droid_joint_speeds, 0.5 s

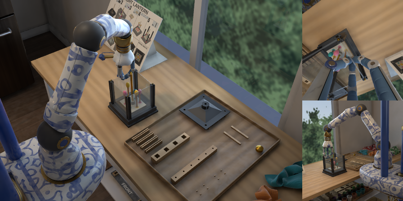R joints -6 29 28 97 -12 55 6, 484 232 162, 0 7 -100, 86 51 4, 1, tips 0 -8 146, 9 4 147, -7 2 146. Torso joints 579. Base. Camera -152 -791 1135, 45 58 -68, 79 -61 0

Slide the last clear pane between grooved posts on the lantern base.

[0.00, 0.01, 0.00, 0.00, 0.00, 0.00, 0.00, 0.93, 0.000, -0.027, 0.008, 0.035, 0.025, 0.018, -0.028, 0.012, 0.010, 0.000, 0.000, 0.000, 0.000]
